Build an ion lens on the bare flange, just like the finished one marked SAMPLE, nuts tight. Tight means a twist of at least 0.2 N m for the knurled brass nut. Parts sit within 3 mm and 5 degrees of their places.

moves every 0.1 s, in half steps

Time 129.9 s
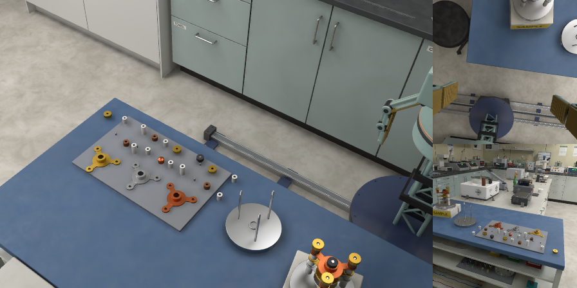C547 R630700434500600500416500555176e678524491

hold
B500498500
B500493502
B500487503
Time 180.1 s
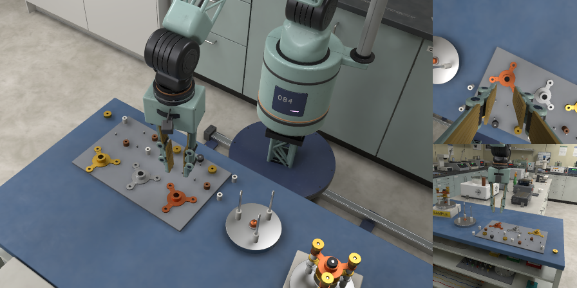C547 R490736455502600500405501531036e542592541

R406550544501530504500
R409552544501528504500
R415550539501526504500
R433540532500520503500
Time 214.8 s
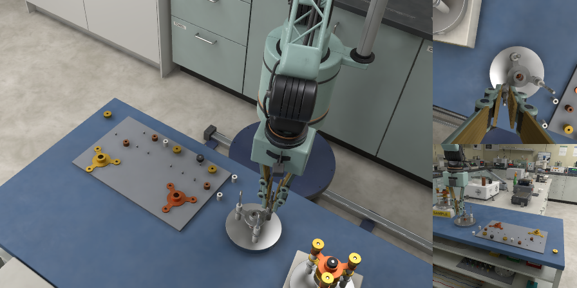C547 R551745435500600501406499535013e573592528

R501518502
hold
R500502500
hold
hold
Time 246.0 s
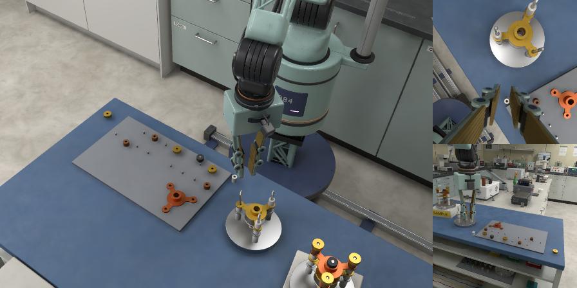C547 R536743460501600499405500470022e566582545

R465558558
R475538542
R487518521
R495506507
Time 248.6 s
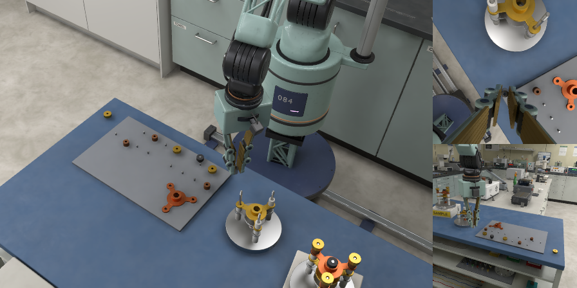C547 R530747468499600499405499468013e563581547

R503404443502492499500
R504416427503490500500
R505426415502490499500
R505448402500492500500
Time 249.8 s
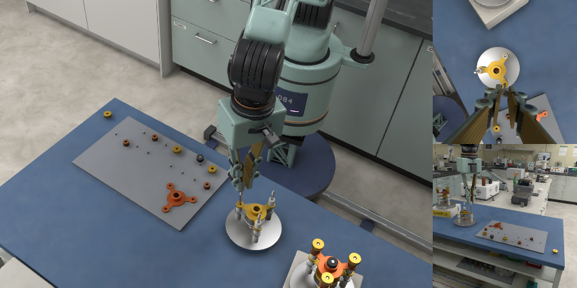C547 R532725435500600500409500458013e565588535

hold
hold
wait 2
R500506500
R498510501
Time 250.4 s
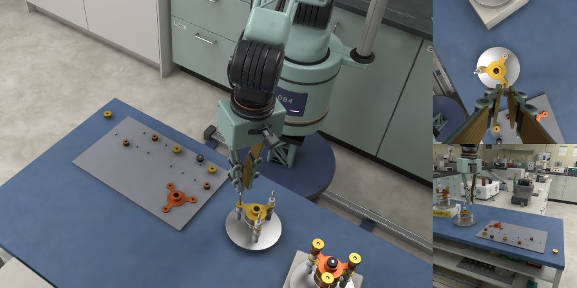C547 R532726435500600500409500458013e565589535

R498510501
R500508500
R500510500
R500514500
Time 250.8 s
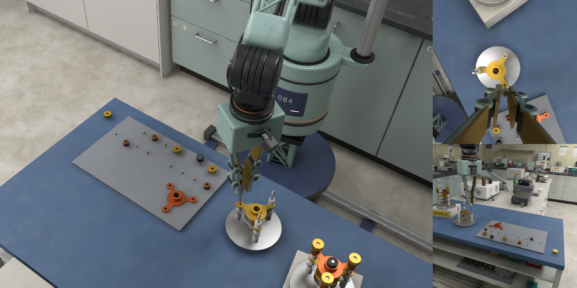C547 R532729435500600501409500458013e565589534

hold
hold
R500498500
hold
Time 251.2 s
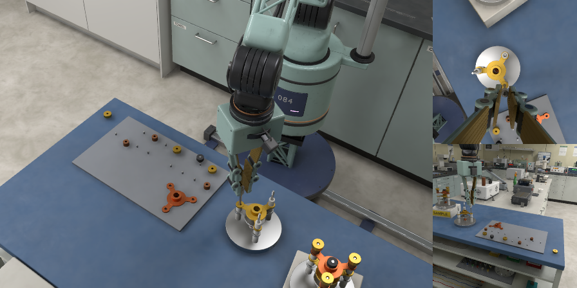C547 R532729435500600500409500458013e565589534

R500504500
R500524500
R500544500
R499550498
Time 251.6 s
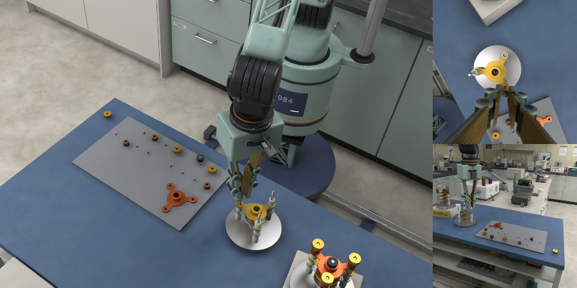C547 R532736435500600501409500458013e564591532

R498540501
R500528500
R500516500
hold
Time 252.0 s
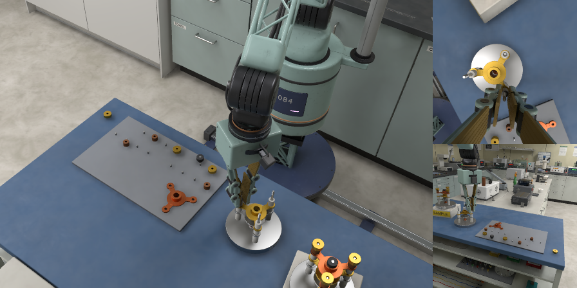C547 R532741435500600500409500458013e563593529

hold
R500500500500500500510
R500500500500500500509
hold
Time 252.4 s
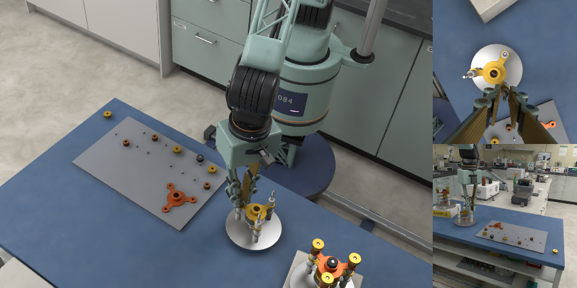C547 R532741435500600500409500458017e563593529

hold
hold
hold
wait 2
R500464500
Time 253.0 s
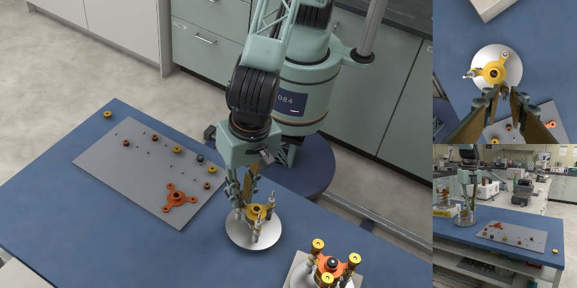C547 R532741435500600500409500458022e563593529

R494428502500504500500
R473412512500520500500
R446430516500540500514
R416478528502554499500
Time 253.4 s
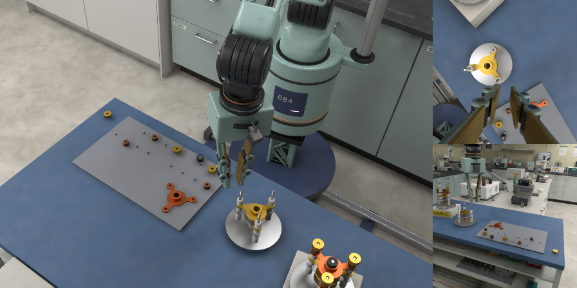C547 R524724438499600499403499477028e563588537

R399528534502564499500
R395568533502568499500
R403576533500570500500
R409582531500566503500
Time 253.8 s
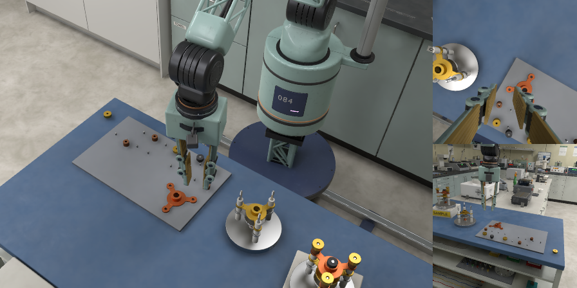C547 R502738445502600500404501528036e550592536

R418584529501560504500
R438570523501546504500
R456552516500530503500
R479526509500514503500
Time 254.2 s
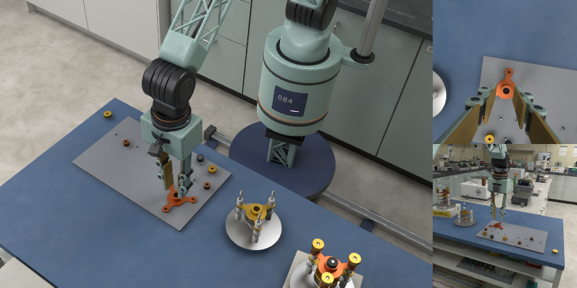C547 R491750449502600500416501554036e539599532

hold
R500498500
R499500498500500503500
R500502500
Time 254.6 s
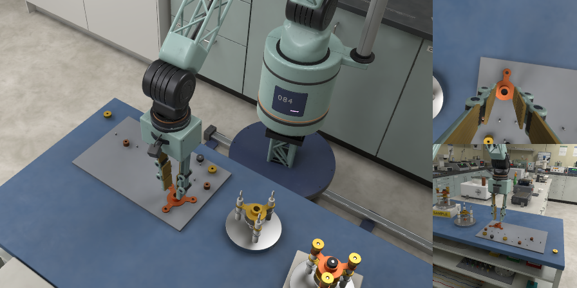C547 R490751449500600500417500556036e539599532

R500502500
R500514500
R500528500
R500536500
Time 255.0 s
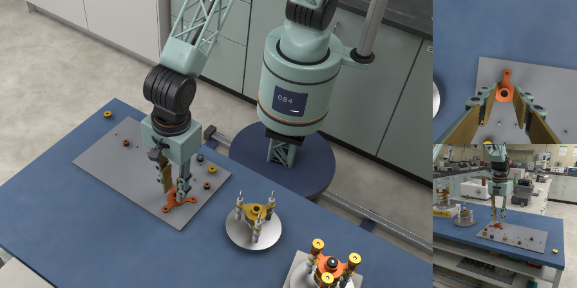C547 R490754449500600500417500556036e538600531

R500534500
R500526500
R500516500
hold
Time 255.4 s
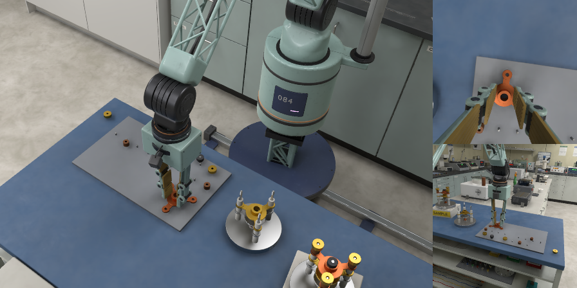C547 R490760449500600501417500556036e537603529

hold
hold
R500500500500500500464
hold
hold
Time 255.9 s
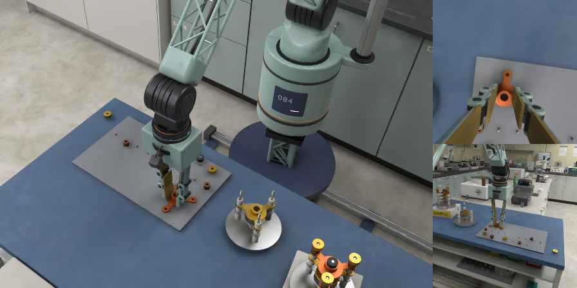C547 R490760449500600500417500556028e537603529

hold
hold
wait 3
R500480500
R502458499
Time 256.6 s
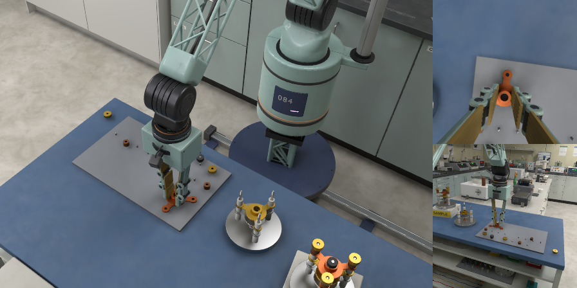C547 R490759449500600500417500556027e538602529

R512428495500490500500
R527412488500480500500
R550406479500474500500
R568414470500470500500
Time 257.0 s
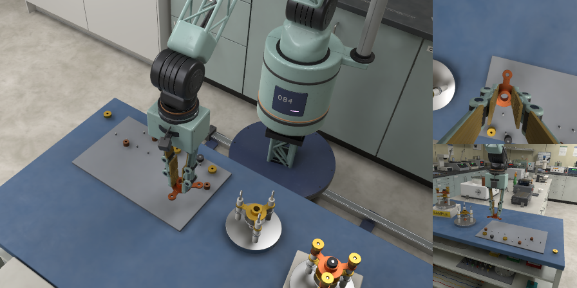C547 R494744448500600499412500548027e545594535

R584428464503466500500
R592438460502464499500
R599452457502464499500
R601464456500466497500
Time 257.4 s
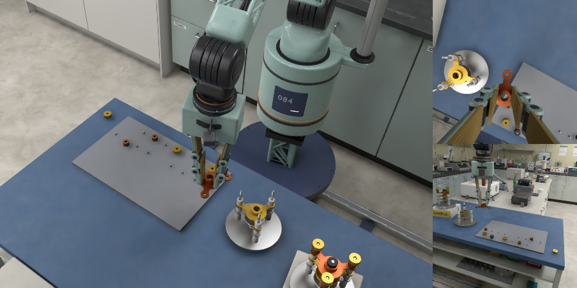C547 R512729440498600500403499524027e557590536

R604478456500468497500
R599492457500470497500
R580506465500478497500
R553514477499486496500
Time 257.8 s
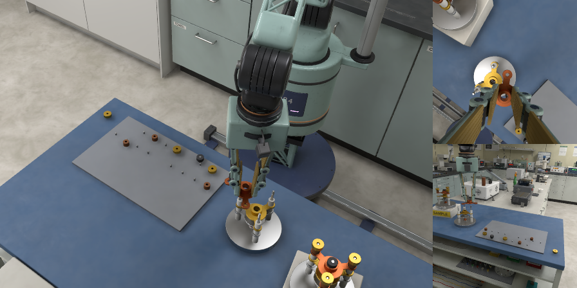C547 R536725430498600501400498499027e567590532

R527510488
hold
R498500501499500498500
hold
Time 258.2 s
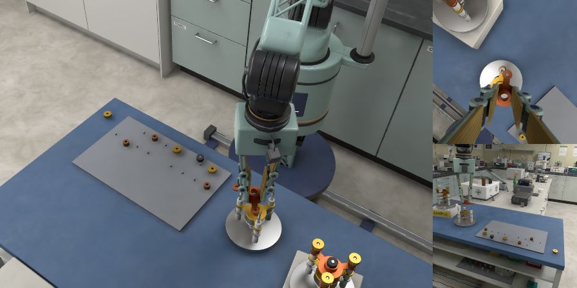C547 R539727428500600500400500496027e568591531

R500500500
R509500498
R516502497
R516504497
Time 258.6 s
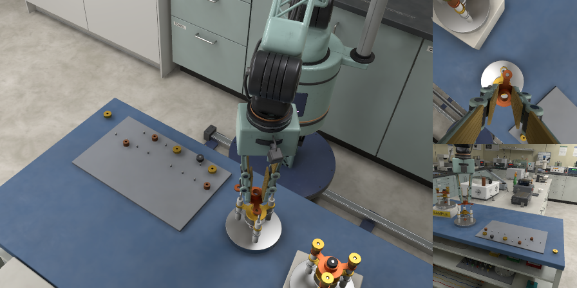C547 R541727428500600500400500496027e569591531

R509506498
R503506500
R500506500
R500510500
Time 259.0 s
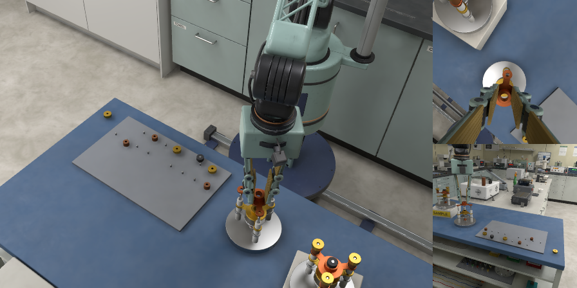C547 R542728428500600500400500496027e569591530

R500514500
hold
hold
R500498500
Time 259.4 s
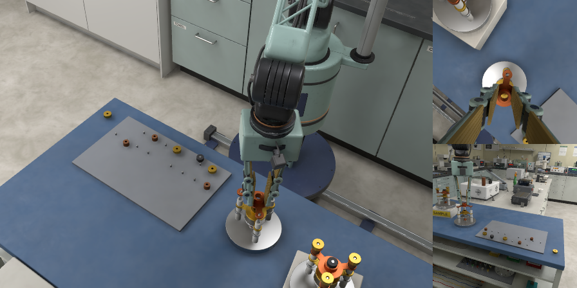C547 R542730428500600500400500496027e569592529

hold
R500504500
R500520500
R500536500
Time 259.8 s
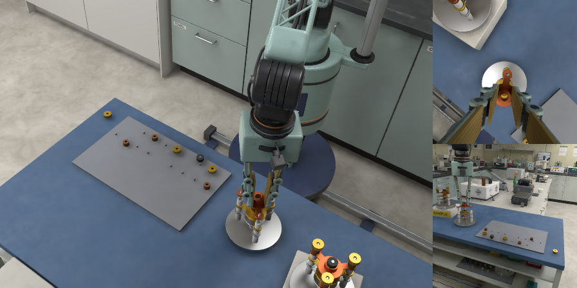C547 R542732428500600500400500496027e569592529

R500532500
R498516501
hold
R500500500
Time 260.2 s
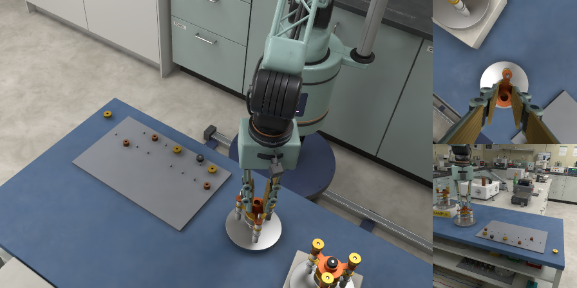C547 R542737428500600500400500496027e568594527

hold
hold
R500502500500500500510
R500502500500500500508
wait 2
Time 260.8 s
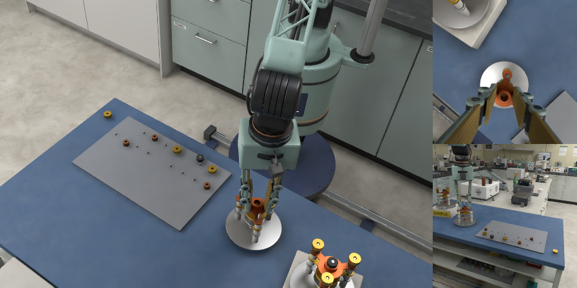C547 R542737428500600500400500496036e568594527

hold
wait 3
R500464500
R492432506
R467436538
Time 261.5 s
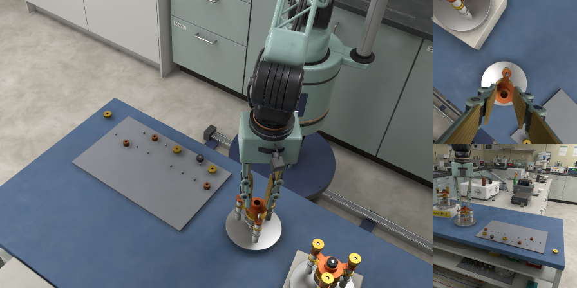C547 R542730428500600500400500496036e569591530

R438472567502500499491
R425506582
R424530584
R426556577
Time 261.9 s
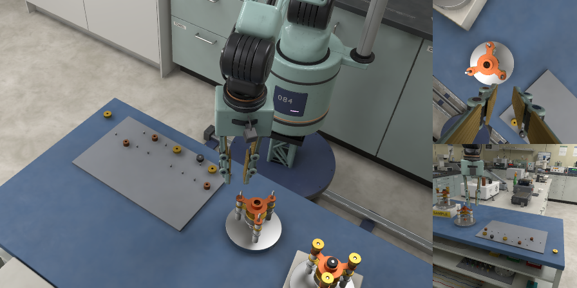C547 R529728442500600499400500496032e562586540

R431570573
R443580563
R452582555
R467568538
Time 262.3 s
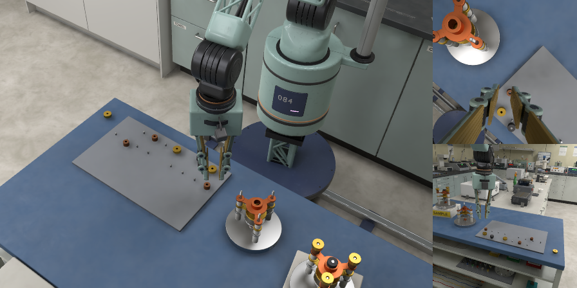C547 R514746458501600500400501496027e553587541

R479548525
R492524512
hold
R500500500
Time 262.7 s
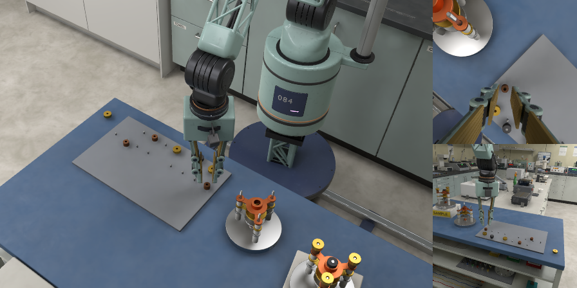C547 R511752462501600500400501496027e551589540

hold
hold
R500514500
R500528500
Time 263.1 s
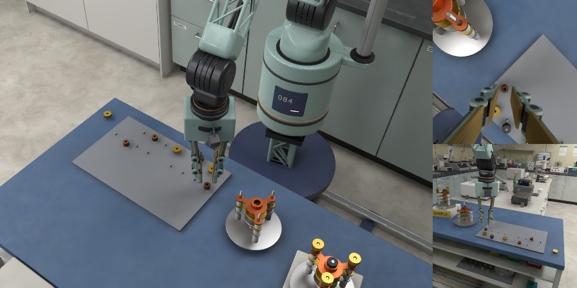C547 R511753462500600500400500496027e551590539

R500538500
R500532500
R500526500
R500516500
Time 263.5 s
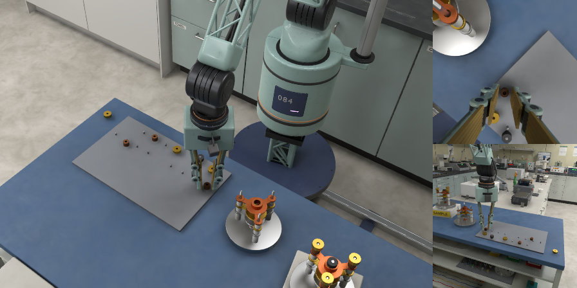C547 R511760461500600501400500496027e549593536

R500506500498500501500
hold
hold
R500500500500500500473
hold
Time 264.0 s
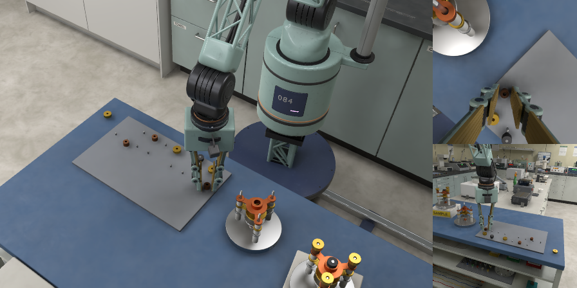C547 R511761461500600500400500496027e549593535

hold
hold
hold
hold
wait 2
